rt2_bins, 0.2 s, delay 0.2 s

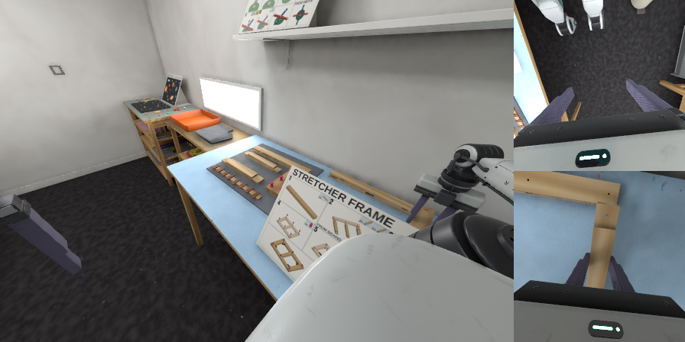R 7 -707 881, -1 0 -100, -100 6 1, 45. L 426 113 1088, 0 0 -100, 0 100 0, 128. Base. Head -45 35. Camera 132 -62 1353, 58 -58 -57, -71 -71 0

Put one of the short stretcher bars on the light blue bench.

0 128 128 125 128 128 128 186 128 128 128 128 128 128 0 128 128 128 128 128
